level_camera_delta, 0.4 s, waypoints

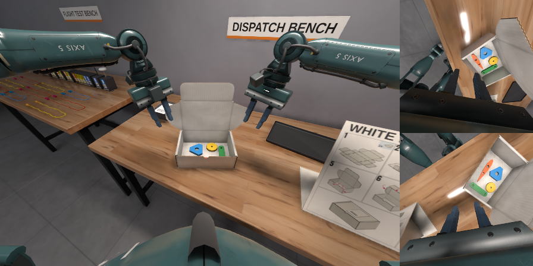R 175 253 359, -20 98 -8, -73 -10 68, 36. L -117 249 362, 22 97 -7, 75 -13 65, 33. Base. Head 1 40. Camera 1255, 0 64 76, 100 0 0

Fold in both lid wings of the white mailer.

R500533500 L500533500 B500500500 E500500
